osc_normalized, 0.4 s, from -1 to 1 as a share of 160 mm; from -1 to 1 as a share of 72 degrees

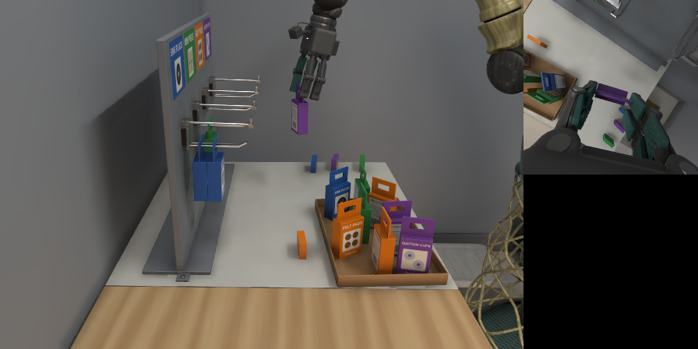R 669 -420 260, 24 -7 -97, -34 -94 -1, 55. Camera 1418 489 522, -52 -76 -38, -83 56 -1

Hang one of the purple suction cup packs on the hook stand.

[0.095, -0.453, -0.010, -0.002, 0.001, -0.207, 0.06]
